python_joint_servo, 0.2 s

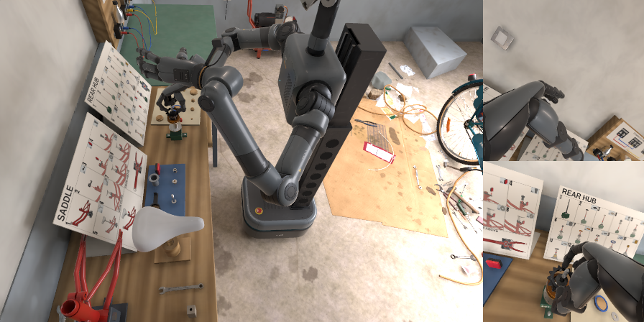R joints 56 45 -60 116 36 -79 98, 584 -2 950, 3 33 -94, 97 -22 -5, 23, tips 18 19 108, 26 73 109, 6 44 67, -13 42 60. L joints 32 58 15 115 -105 57 -96, 548 169 1321, 39 -91 -16, -92 -38 -9, 96, tips 17 13 122, 29 -106 123, 6 -107 125, -18 -107 121. Torso joints 620. Base. Camera 404 876 1754, -9 -60 -79, -100 6 7
right.servo_j([0.981, 0.781, -1.054, 2.018, 0.633, -1.383, 1.703])
right.gripper.move(0.023)
right.move_thumb(0.018, 0.019, 0.108)
right.move_index(0.026, 0.073, 0.109)
right.move_middle(0.006, 0.044, 0.067)
right.move_ring(-0.013, 0.042, 0.060)
left.servo_j([0.552, 1.020, 0.257, 2.003, -1.830, 0.989, -1.673])
left.gripper.move(0.096)
left.move_thumb(0.017, 0.013, 0.122)
left.move_index(0.029, -0.106, 0.123)
left.move_middle(0.006, -0.107, 0.125)
left.move_ring(-0.018, -0.107, 0.121)
torso.move(0.620)
base.move(0.000, 0.000, 0.000)

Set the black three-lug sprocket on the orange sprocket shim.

right.servo_j([0.971, 0.780, -1.061, 2.013, 0.620, -1.372, 1.704])
right.gripper.move(0.019)
right.move_thumb(0.018, 0.021, 0.107)
right.move_index(0.026, 0.069, 0.108)
right.move_ring(-0.014, 0.042, 0.059)
